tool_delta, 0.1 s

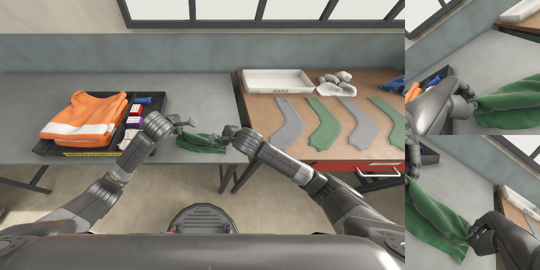R 101 526 331, -12 99 6, 5 -5 100, 0, tips 15 45 122, 21 56 125, 4 55 124, -13 54 122, -29 55 110. L -102 494 363, 11 99 6, 7 5 -100, 0, tips 15 -45 122, 21 -58 126, 4 -52 124, -13 -50 122, -27 -52 110. Base. Head 0 52. Camera 563, 0 82 58, 100 0 0

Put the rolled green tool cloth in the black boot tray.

R500500500500500500524t500481503i499512500m500513501r500511501l501512500 L500500500t506462475i499526487m501510495r500500500l500500500
